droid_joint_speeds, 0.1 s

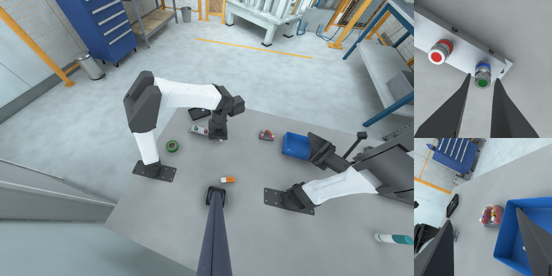R joints -55 2 140 66 18 106, 316 -359 981, 70 67 -27, 35 -64 -69, 75. L joints 52 13 102 66 90 -115, 304 55 920, 0 1 -100, 23 -97 -1, 29. Camera -93 15 1481, 52 11 -85, 22 -98 0

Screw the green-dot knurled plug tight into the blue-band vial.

[0.00, 0.00, 0.00, 0.00, 0.00, 0.00, 0.00, 0.00, 0.01, -0.02, 0.00, 0.00, 0.56, 0.58]
